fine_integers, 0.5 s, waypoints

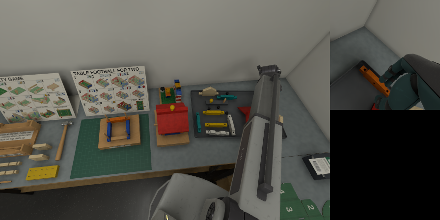R 852 -70 119, 0 0 -100, 58 -81 0, 26, tips 15 27 122, 24 68 123, 7 68 123, -9 31 78, -18 32 70. Base. Head 29 59. Camera 14 204 896, 45 25 -86, 48 -88 0
85179,-7026,11913,-29882,-9590,55,2584,1500,2716,12152,2351,6820,12339,659,6780,12287,-911,3115,7822,-1834,3183,6984,0,0,0,5029,10289

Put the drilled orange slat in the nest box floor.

89822,-12209,7298,-30437,-7766,-64,2502,1422,2717,12153,2347,6815,12339,657,6785,12284,-920,3106,7765,-1797,3192,7090,-25,88,7,5001,10284
